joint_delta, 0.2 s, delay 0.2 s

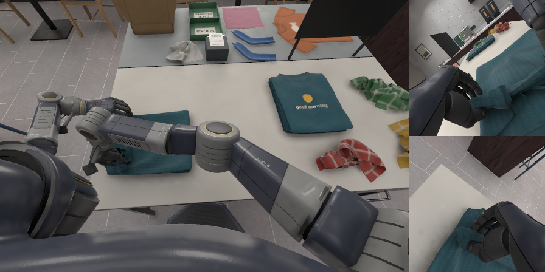R joints -55 68 -63 31 63 -66 -19, 258 348 859, 5 -30 -95, -16 94 -30, 20, tips 15 30 124, 21 65 125, 4 65 125, -13 65 122, -28 67 109. L joints 72 52 -65 44 110 -99 -108, 436 388 859, 14 -47 -87, -25 83 -49, 23, tips 15 -27 124, 21 -65 125, 4 -65 125, -13 -65 122, -28 -68 110. Torso joints 609. Base. Head 8 62. Camera 97 13 1451, 46 6 -88, 14 -99 0

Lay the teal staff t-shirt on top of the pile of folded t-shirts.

R528491480542513521512515t500491500i500508500m500508500r500508500l500509500 L509503495524487508515512t500507500i500492500m500492500r500492500l500492500 T501 B500500500
